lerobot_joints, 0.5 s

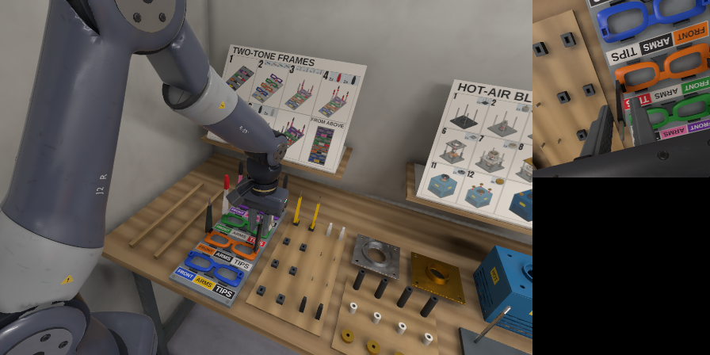R joints 51 35 96 0 49 -17, 325 -327 96, 0 0 -100, 56 83 0, 22. Torso joints 494. Camera -154 -221 568, 81 -19 -55, -18 -98 8
{"j1.pos": 51.0, "j2.pos": 34.6, "j3.pos": 95.7, "j4.pos": 0.1, "j5.pos": 49.4, "j6.pos": -17.2, "grip.pos": 20, "t1.pos": 494.0}

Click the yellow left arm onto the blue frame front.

{"j1.pos": 51.1, "j2.pos": 29.0, "j3.pos": 91.8, "j4.pos": 0.1, "j5.pos": 58.8, "j6.pos": -17.3, "grip.pos": 20, "t1.pos": 494.0}
